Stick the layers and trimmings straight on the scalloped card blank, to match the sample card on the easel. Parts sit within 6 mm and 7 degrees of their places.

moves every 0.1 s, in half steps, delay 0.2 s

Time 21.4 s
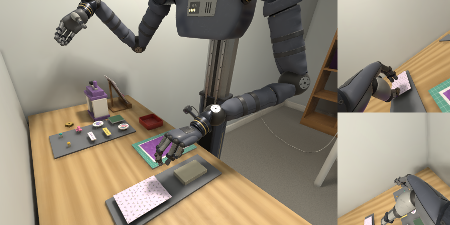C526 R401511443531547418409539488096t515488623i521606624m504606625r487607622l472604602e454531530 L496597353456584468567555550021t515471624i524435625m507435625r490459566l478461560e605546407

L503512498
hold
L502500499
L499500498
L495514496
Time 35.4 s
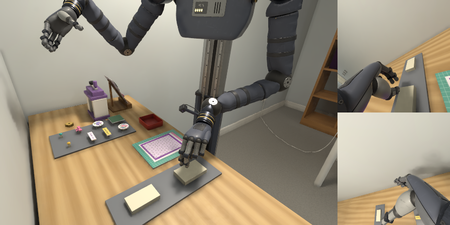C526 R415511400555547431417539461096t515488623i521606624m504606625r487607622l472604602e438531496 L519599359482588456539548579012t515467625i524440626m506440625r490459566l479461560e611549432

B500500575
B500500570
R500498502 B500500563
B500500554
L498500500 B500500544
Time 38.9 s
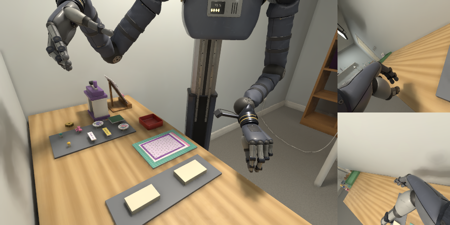C526 R453511354578547458439539431096t515488623i521606624m504606625r487607622l472604602e436531454 L564600357501588452504548588012t515467625i524440626m506440625r490459566l479461560e620549458

hold
Ri499500500m500495500r500499500
Ri497500500m500471496r500482501l500495503
Ri495500500m501447477r501452490l503467506
Rm502448460r502438461l507440489
Ri497500500m502470456r502457450l507444460
Rl502472455
Rm500499489r501498481
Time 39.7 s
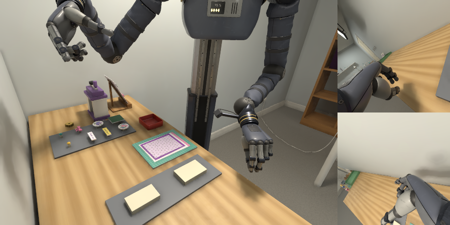C526 R453511354578547458439539431072t515488623i516604624m506545586r489541586l478543590e436531454 L564600357501588452504548588012t515467625i524440626m506440625r490459566l479461560e620549458

Rm500499497l500502491
R498500501t500503501i500493502r500500495l501500496
R483498516504500507500t500511501i500491501
R464500534510498515500t500511501i500492501
R446514552515498521500t500506500i500495500
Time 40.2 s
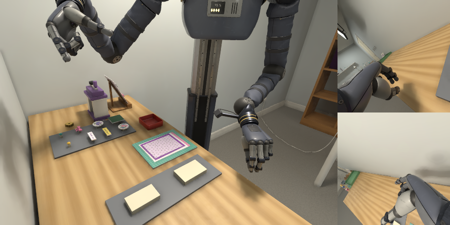C526 R451511355577549459438539431064t515492624i515599626m506543575r490540566l479539561e435530454 L564600357501588452504548588012t515467625i524440626m506440625r490459566l479461560e620550458

R438534562518498526500t500502500i500499500
R440548567519496528500t500506501i500492501m500500499r500500499l500500499
R446556568519496528500t500502500i500498500r500501500
R452560570519498528500t500507501i500494501r500500499
R458562569519498528500t500499499i500502499r500500501
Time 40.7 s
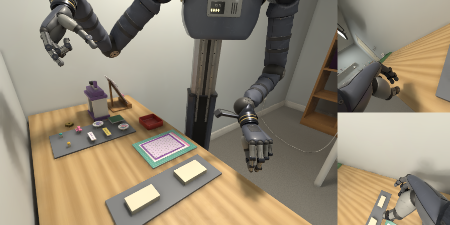C526 R435522372564571470432534436050t515502625i515590626m506543574r490540566l479539560e433526467 L564600357501588452504548588012t515467625i524440626m506440625r490459566l479461560e620549458

R464566571521498529500m500500501
R468568572521498529500
R474570574521496529500
R480572573519496530500i500501500
R486572575519498528500
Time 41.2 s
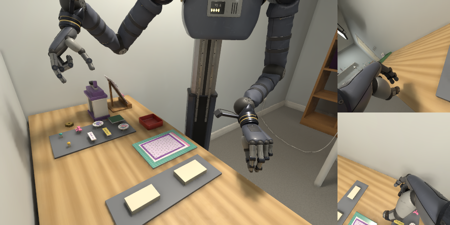C526 R425540392543589487425527440051t515501624i515592625m506543575r490540566l479539559e440525484 L564600357501588452504548588012t515467625i524440626m506440625r490459566l479461560e620549458

R492574576519498528500
R498574576519498528500
R502574575519498528500
R507576574521496529500
R511576573521496529500e561486552
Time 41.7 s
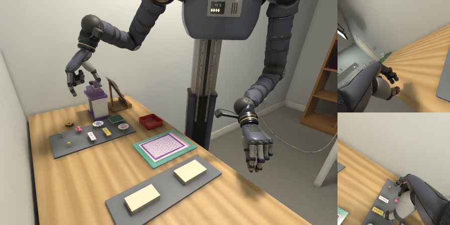C526 R422561413518598505420518442052t515501624i515593625m506543575r490540566l479539559e454523502 L564600357501588452504548588012t515467625i524440626m506440625r490459566l479461560e620549458

R517576575519498530500e568486548
R521576574519498530500
R525576575519498528500
R528576572519498528500
R531576571519498528500
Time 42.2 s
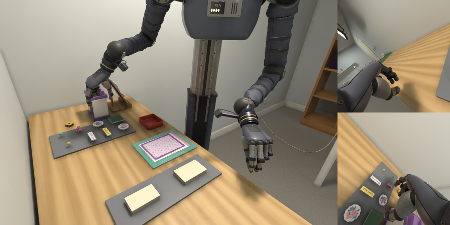C526 R426581434492597523419507442052t515501624i515593625m506543575r490540566l479539559e474520514 L564599357501588452504548588012t515467625i524440626m506440625r490459566l479461560e620550458

R532576565519498528500e586506505
R529568554516498525500e551502502
R522558539513496520500e512500501
R510534524509498511500e494498500
R500512508e494500500
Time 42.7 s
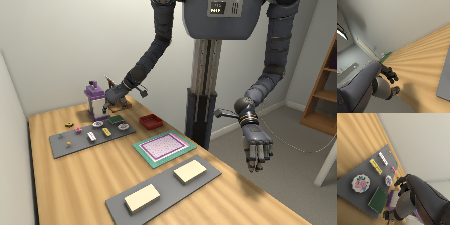C526 R434600450470588537419498441052t515501624i515593625m506543575r490540566l479539559e490521515 L564600357501588452504548588012t515467625i524440626m506440625r490459566l479461560e620550458

Re498500499
hold
R500498500499500502500
R500510500e492502498
R500522500e485506496
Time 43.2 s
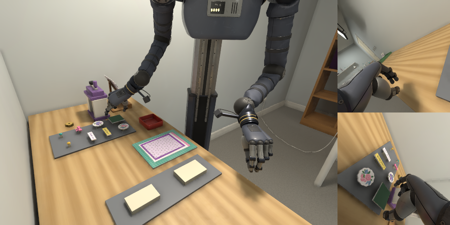C526 R433601452468587539419497441052t515501624i515593625m506543575r490540566l479539559e490521515 L564600357501588452504548588012t515467625i524440626m506440625r490459566l479461560e620549458

R498528501e481508493
R498528499e481508493
R500526500e479508492
R500524500e481506493
R500514500e489504495
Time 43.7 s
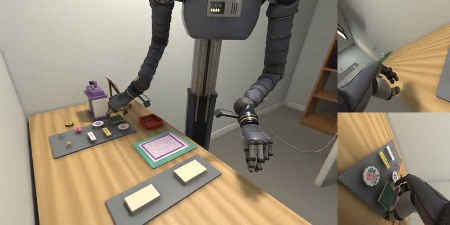C526 R433608452468586539419497441052t515501624i515593625m506543575r490540566l479539559e485522513 L564600357501588452504548588012t515467625i524440626m506440625r490459566l479461560e620550458

Re496502499
R500500500
hold
Rt500506500i500495500
R500502500t500507500i500493500e492498500
Rt500507500i500494500e484496500
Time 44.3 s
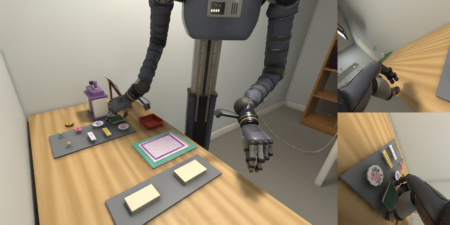C526 R433610452468586539419497441052t515501624i515593625m506543575r490540566l479539559e483523513 L564600357501588452504548588012t515467625i524440626m506440625r490459566l479461560e620550458

Rt500502500i500498500
Rt500506500i500494500m500500498r500500498l500500499
Rm500500497r500500497l500500498
Rm500500497r500500497l501500497
Rt500505500i500494500m500500497r500500497
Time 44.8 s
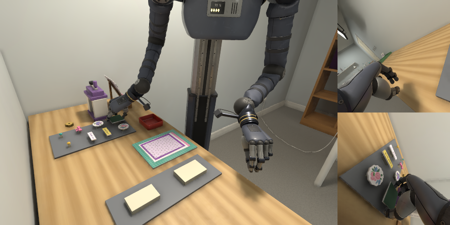C526 R433610452468586539419497441040t515509624i515585625m506543574r490540565l478539559e481523513 L564600357501588452504548588012t515467625i524440626m506440625r490459566l479461560e620550458

Rm500500497r500501498l500501498
Rr500501498
Rm500500498
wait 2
R500496500e489496501
R500488500e478490504
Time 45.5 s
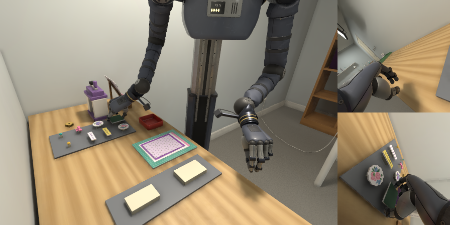C526 R433610451468587539419497441039t515510624i515585625m506543568r490541561l478540555e481523513 L564600357501588452504548588012t515467625i524440626m506440625r490459566l479461560e620550458

R500478500e467482508
R502470499e461478508
R516464486e464486503
R534460466e481502495
R554462446e491522479
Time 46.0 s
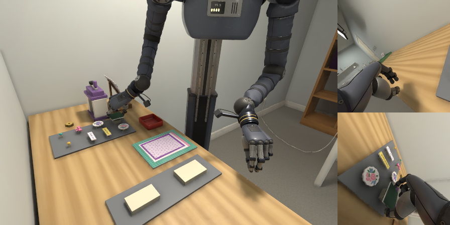C526 R435604450468587539419497441039t515509624i515585625m506543568r490541561l478540555e473519514 L564600357501588452504548588012t515467625i524440626m506440625r490459566l479461560e620549458

R568470434e497538464
R562482438500490500500e498534468
R550490454500478500500e494516484
R535496470500470500500
R524498480500464500500
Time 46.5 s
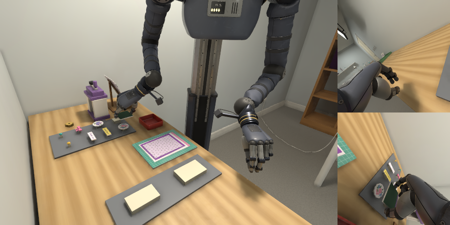C526 R450597435465586536424497435039t515509624i515585625m506543568r490541561l478540555e472525508 L564600357501588452504548588012t515467625i524440626m506440625r490459566l479461560e620549458

R519498484500462500500
R518498486500462500500
R518500486501464498500
R518500486501464498500
R518500486500464500500e455478496
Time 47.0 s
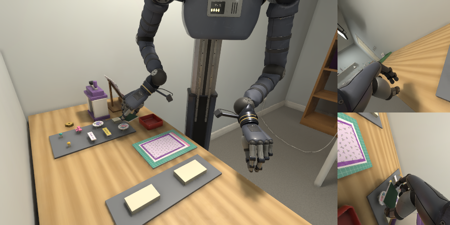C526 R455597430455586523450497413039t515509624i515585625m506543568r490541561l478540555e464520509 L564600357501588452504548588012t515467625i524440626m506440625r490459566l479461560e620549458

R518498486498464499500
R518500488500462500500
R516500488500462500500
R516500486500464500500
R516500486501464498500
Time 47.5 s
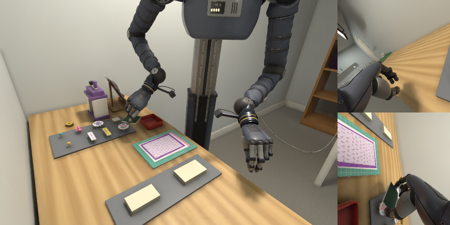C526 R459597426450586506483497402039t515509624i515585625m506543568r490541561l478540555e452515508 L564600357501588452504548588012t515467625i524440626m506440625r490459566l479461560e620549458

R516500486501464498500
R516500486500464500500e454482477
R516502488500464500500
R516502486500462500500
R516500486500462500500
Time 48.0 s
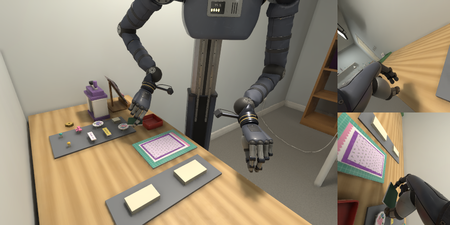C526 R464597422451586489517497401039t515509624i515585625m506543568r490541561l478540555e441510503 L564600357501588452504548588012t515467625i524440626m506440625r490459566l479461560e620550458

R514500485498464499500
R516502486501464498500
R516502486501464498500
R514502485500464500500
R514502485500462500500e464484459
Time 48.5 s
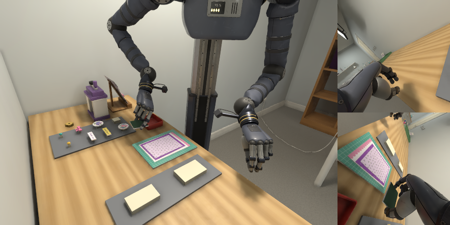C526 R469597417458587473549497413039t515509624i515585625m506543568r490541561l478540555e431506495 L564600357501588452504548588012t515467625i524440626m506440625r490459566l479461560e620549458

R514500485500462500500e464484457
R514502485500464500500e469486461
R514502485500464500500
R514502485501464498500
R514504485501464498500
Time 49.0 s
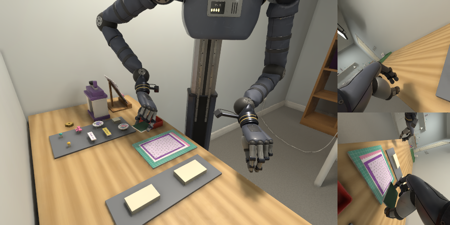C526 R473598413469586460576497435039t515509624i515585625m506543568r490541561l478540555e423502485 L564600357501588452504548588012t515467625i524440626m506440625r490459566l479461560e620549458

R513504483500464500500
R513502483500462500500
R514502485500462500500
R514504485500464500500
R513506483500464500500
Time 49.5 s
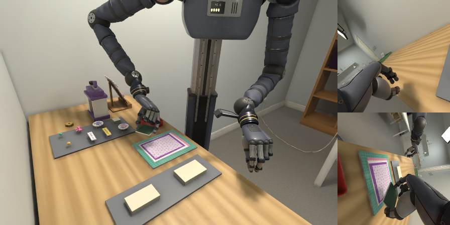C526 R477598408485586452594497465039t515509624i515585625m506543568r490541561l478540555e418501475 L564600357501588452504548588012t515467625i524440626m506440625r490459566l479461560e620549458

R513504483501464498500
R513504483502464499500
R515506483502462501500
R513506483500462500500
R512508485500464500500
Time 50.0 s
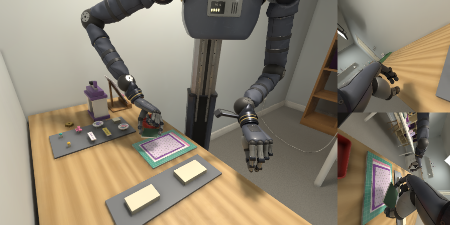C526 R482600404502587450600497498039t515509624i515585625m506543568r490541561l478540555e416501463 L564599357501588452504548588012t515467625i524440626m506440625r490459566l479461560e620549458

R512508485500464500500
R512508485500464500500
R512510485502464501500
R512512485502464501500
R511514484500464500500
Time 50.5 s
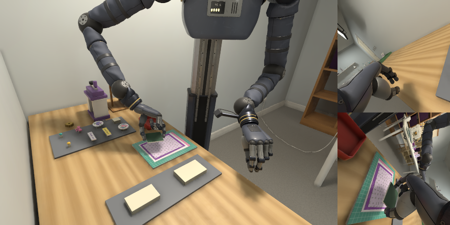C526 R485602400518586453595497532039t515509624i515585625m506543568r490541561l478540555e417506455 L564599357501588452504548588012t515467625i524440626m506440625r490459566l479461560e620549458

R510516486500462500500
R507516489500466500500
R504510495500480500500
R502504499502492501500
R500500500
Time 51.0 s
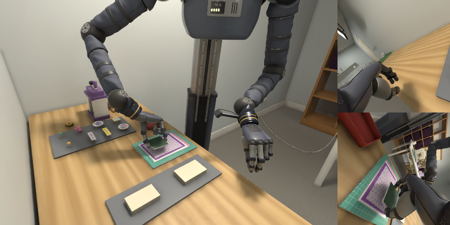C526 R488606397531586460581497558039t515509624i515585625m506543568r490541561l478540555e421514449 L564600357501588452504548588012t515467625i524440626m506440625r490459566l479461560e620549458

hold
R500502500
R502510501498498499500
R503518503498496499500
R503522503500496500500
R499520502
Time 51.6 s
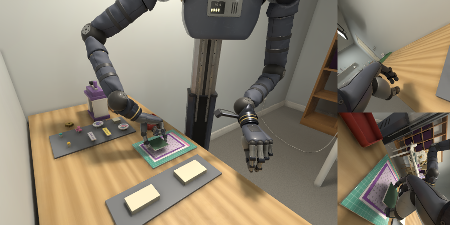C526 R488608397532586461580497560039t515509624i515585625m506543568r490541561l478540555e422515448 L564600357501588452504548588012t515467625i524440626m506440625r490459566l479461560e620549458

R500512500
hold
R500500500
hold
Rt499504500i500496500
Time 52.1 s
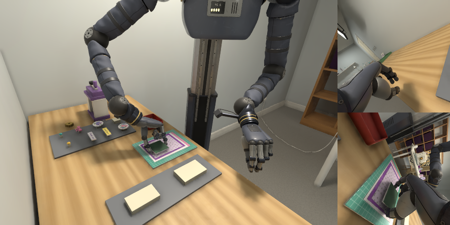C526 R488611397533586462579497561039t515509624i515585625m506543568r490541561l478540555e424517448 L564600357501588452504548588012t515467625i524440626m506440625r490459566l479461560e620549458

Rt500501500i500499500
Rt500499500i500501500
Rt500498500i500502500
Rt500497500i500503500
Rt500496500i500504500
Rt500496500i500504500m500500503r500500502l500500502
Rt500497500m500500504l501499503
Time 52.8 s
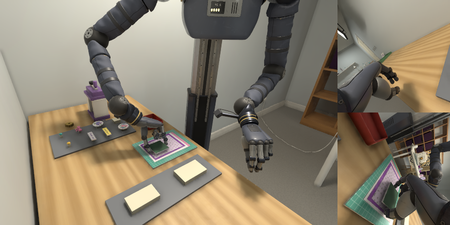C526 R488611397533586462579497561044t515507624i515588625m506543568r490541561l478540555e424517448 L564600357501588452504548588012t515467625i524440626m506440625r490459566l479461560e620549458

Rm500500505r500499503
Rr500500502l500500502
Rr500500502
Rr500500502l500500501
hold
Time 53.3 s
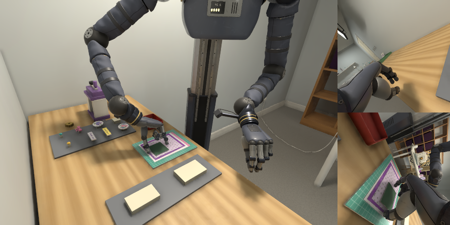C526 R488611397533586462579497561049t515503624i515591625m506543574r490540566l478539559e424517448 L564600357501588452504548588012t515467625i524440626m506440625r490459566l479461560e620549458

hold
R505488504501500498500
R510478509m500500501
R522482516503500497500
R532492525
R536500528503500497500
R533504524504500495500
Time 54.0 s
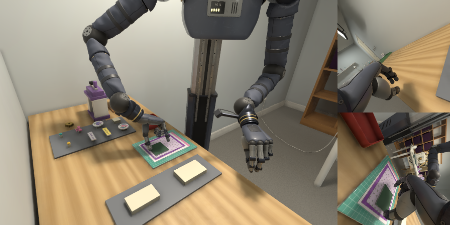C526 R492608400534586463579495561049t515503624i515591625m506543574r490540566l478539559e423516449 L564600357501588452504548588012t515467625i524440626m506440625r490459566l479461560e620549458

R523508515
R507514506
R499516502
R500516500
hold
